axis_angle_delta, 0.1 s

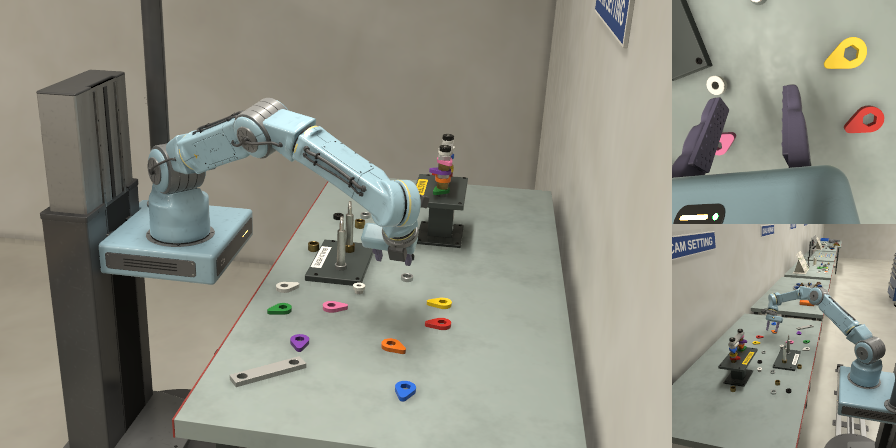R 645 -257 106, 8 57 -82, 99 -13 0, 50. Base. Camera 790 -1773 783, -17 91 -37, 98 20 2

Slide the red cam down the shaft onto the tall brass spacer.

position: 3.3 -3.1 -0.3; rotation: -0.01 -0.01 -1.00 17.5
base: 0.0 0.0 0.0
